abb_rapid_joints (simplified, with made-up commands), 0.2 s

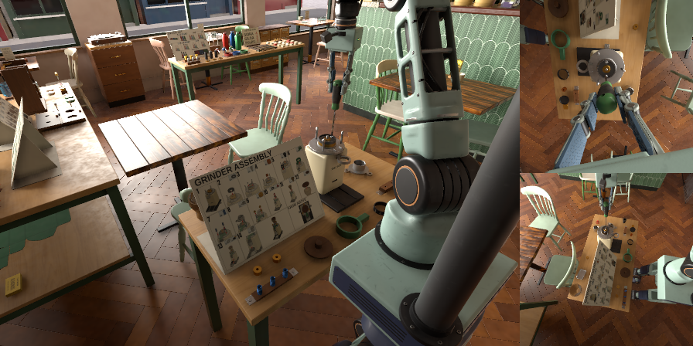R joints 29 29 -2 70 1 80 -138, 513 -284 411, 1 -1 -100, 95 30 0, 32. Torso joints 422. Base. Camera -136 486 734, 68 -46 -57, -58 -82 -3
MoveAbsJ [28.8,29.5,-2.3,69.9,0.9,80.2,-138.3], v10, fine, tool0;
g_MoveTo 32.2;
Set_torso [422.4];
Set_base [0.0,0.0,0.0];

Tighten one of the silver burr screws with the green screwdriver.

MoveAbsJ [29.0,29.6,-2.3,70.2,0.9,79.7,-138.4], v30, fine, tool0;
g_MoveTo 0.4;
Set_base [0.0,0.1,0.0];
